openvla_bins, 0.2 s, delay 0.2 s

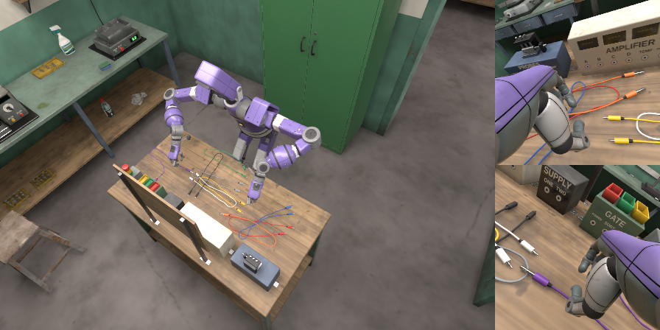R -433 -11 1966, 18 62 76, -46 74 -49, 13, tips 17 28 106, 17 66 107, 6 44 74, -10 41 66. L 12 187 1694, -16 53 83, 21 -80 55, 13, tips 17 -27 106, 17 -67 108, 6 -43 74, -10 -41 66. Base. Camera 2427, -8 -58 -81

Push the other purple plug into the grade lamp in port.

142 142 136 129 133 135 34 128 128 128 128 128 128 128 128 128 128 128 128 128 128 128 128 128 128 33 128 128 128 128 128 128 128 128 128 128 128 128 128 128 128
